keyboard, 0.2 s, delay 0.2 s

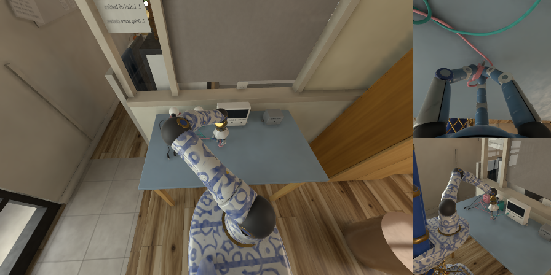R 98 743 521, 11 99 5, 98 -10 -15, 3, tips 0 -18 145, 4 2 147, -5 2 147. Base. Camera 787, 0 80 60, 100 0 0

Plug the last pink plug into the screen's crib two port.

> d3 r3 s1 q13 j2 z32
